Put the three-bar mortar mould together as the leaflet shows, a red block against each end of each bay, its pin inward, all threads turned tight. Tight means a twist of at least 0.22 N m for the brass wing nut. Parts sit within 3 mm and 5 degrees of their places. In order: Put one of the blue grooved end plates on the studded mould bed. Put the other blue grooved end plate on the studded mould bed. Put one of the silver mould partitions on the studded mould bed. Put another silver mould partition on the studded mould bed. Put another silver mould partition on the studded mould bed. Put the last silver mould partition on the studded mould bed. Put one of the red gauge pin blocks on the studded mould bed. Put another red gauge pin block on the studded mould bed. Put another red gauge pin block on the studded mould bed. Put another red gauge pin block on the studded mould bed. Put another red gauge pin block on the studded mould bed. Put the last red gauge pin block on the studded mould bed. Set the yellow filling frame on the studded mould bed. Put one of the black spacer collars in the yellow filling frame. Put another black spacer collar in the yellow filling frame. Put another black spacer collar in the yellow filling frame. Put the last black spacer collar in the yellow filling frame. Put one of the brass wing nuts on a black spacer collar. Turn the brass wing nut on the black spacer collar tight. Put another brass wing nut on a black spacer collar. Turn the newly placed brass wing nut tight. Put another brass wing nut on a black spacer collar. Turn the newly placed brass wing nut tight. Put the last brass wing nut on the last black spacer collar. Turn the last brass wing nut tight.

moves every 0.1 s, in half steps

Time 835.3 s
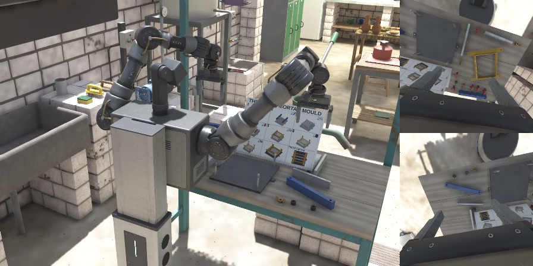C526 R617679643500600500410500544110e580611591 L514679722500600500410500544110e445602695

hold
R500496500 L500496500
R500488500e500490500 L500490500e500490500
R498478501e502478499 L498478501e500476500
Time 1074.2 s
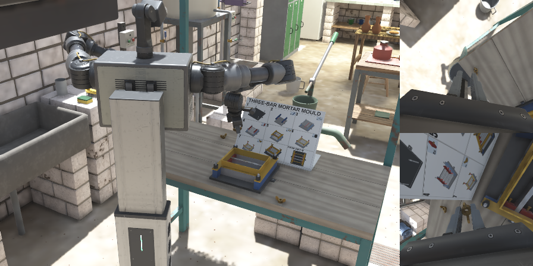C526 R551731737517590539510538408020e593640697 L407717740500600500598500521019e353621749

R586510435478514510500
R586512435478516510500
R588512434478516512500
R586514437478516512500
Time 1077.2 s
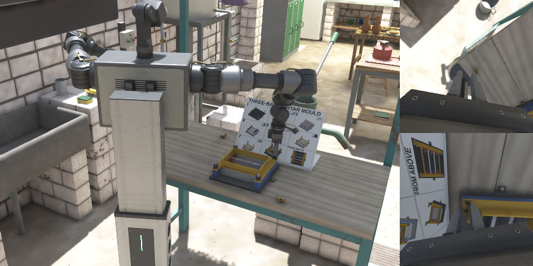C526 R595746704500600500475500403020e607639658 L407716740500600500598500521019e354621749

R498502499500588500500
R498502499500610500500
R498502501500614500500
R498502501500618500500
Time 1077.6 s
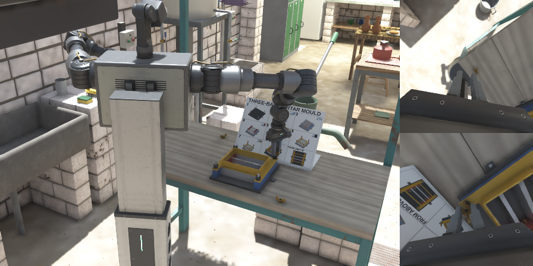C526 R595746704500600500420500440020e607639657 L407717740500600500598500521019e354621749

R498502501500618500500
R500502500500616500500
R501502502500608500500
R501502502500570500500
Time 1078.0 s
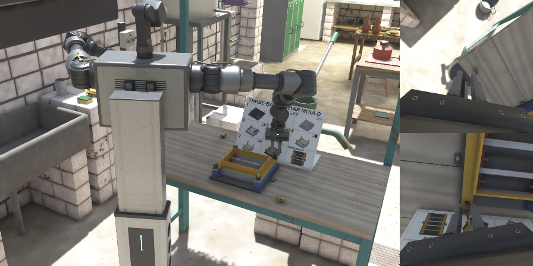C526 R595746704500600500403500523020e607640657 L407717740500600500598500521019e354621749

hold
hold
hold
R501502502500502500525
hold
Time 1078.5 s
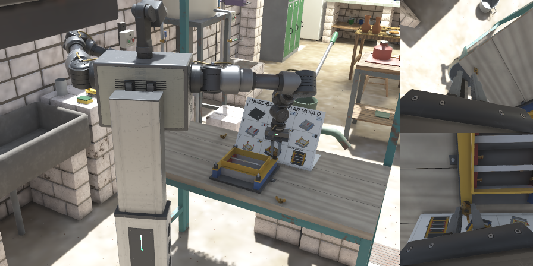C526 R595747704500600500404500529026e607640657 L407716740500600500598500521019e354621749

hold
hold
hold
R499498498
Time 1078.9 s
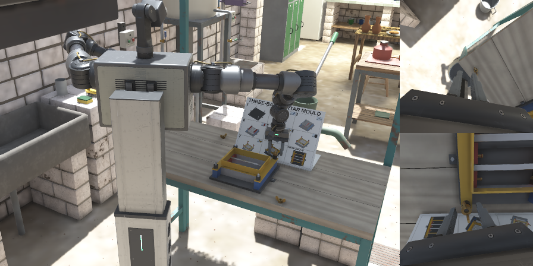C526 R595747704500600500404500529045e607640657 L407717740500600500598500521019e354621749

R500492500500492500500
R504480505500480500500
R514480519500472500500e500490508
R529488538500470500500e497492528
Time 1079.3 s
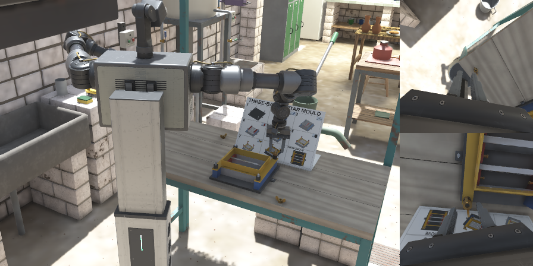C526 R596744706500600500401500517045e607639657 L407716740500600500598500521019e354621749

R544496540500470500500
R550500517500468500500
R548502485500468500500
R535502455500470500500
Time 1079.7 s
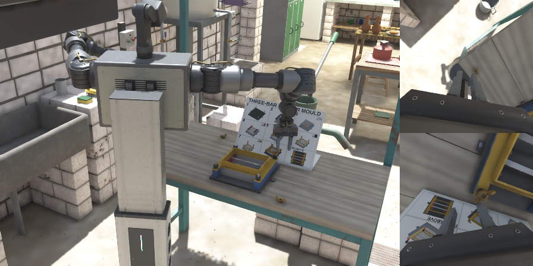C526 R606744709499600500400499492046e607638660 L407717740500600500598500521019e354621749

R511500441500470500500
R484500442499468498500
R461500465499468498500
R445500497500468500500
